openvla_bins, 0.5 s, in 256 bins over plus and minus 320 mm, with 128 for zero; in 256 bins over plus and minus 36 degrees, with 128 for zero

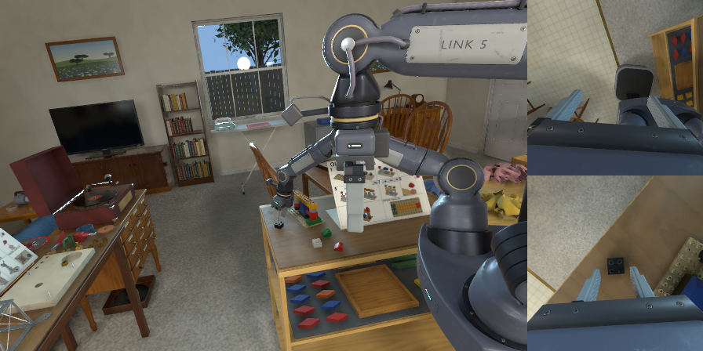R 74 188 1267, -10 88 47, 58 -33 75, 48. L 140 43 436, 11 94 33, 27 -35 90, 110. Base. Camera 661, -11 -94 -33

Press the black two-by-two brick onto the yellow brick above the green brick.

127 135 132 128 130 128 112 128 128 128 128 128 128 255 128 128 128
